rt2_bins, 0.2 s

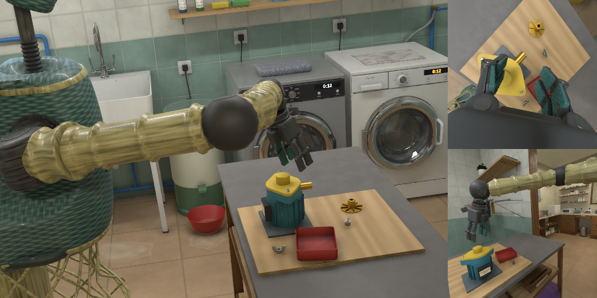R 713 136 220, 29 16 -94, 60 -80 4, 64. Camera 630 -1586 934, -7 93 -36, 100 4 -9

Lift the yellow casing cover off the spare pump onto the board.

0 106 133 125 135 129 114 108
